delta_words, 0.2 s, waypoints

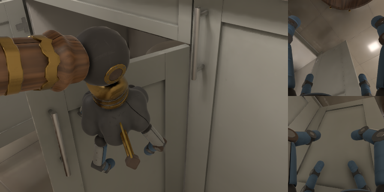R -61 436 516, 2 90 44, -89 -19 42, 100, tips 0 -60 179, 59 0 179, 0 60 179, -60 0 179. L -606 333 751, 2 100 0, -55 1 -84, 195, tips 0 110 179, 110 0 179, 0 -110 179, -110 0 179. Camera 866, -2 54 84, 100 4 0

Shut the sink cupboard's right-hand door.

R left 28 away 34 tipaway 0 open 1t500500500i500500500m500500499r500500500 L right 0 tipaway 0
